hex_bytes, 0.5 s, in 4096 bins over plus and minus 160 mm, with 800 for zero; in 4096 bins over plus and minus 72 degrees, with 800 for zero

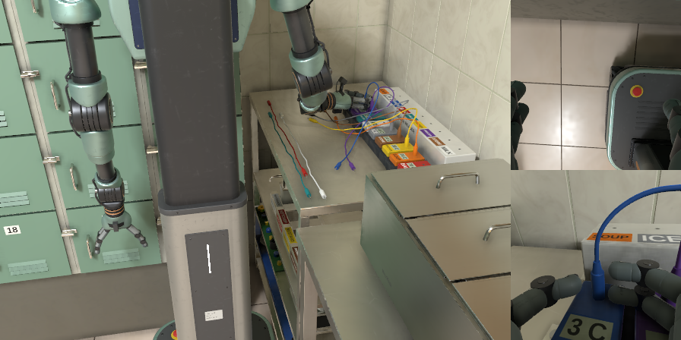R 371 695 1737, 90 11 43, 43 1 -90, 22, tips 0 -21 130, 12 19 130, -12 18 130. L -462 1033 1363, -6 99 14, 99 3 17, 126, tips 0 75 145, 12 -74 147, -12 -74 147. Base. Camera 1641, -1 49 87, 100 3 0

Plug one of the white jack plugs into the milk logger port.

8958036E8800800800D278008008008007FD7F4800800800800800800800800800000800800800800800800800800800800800800
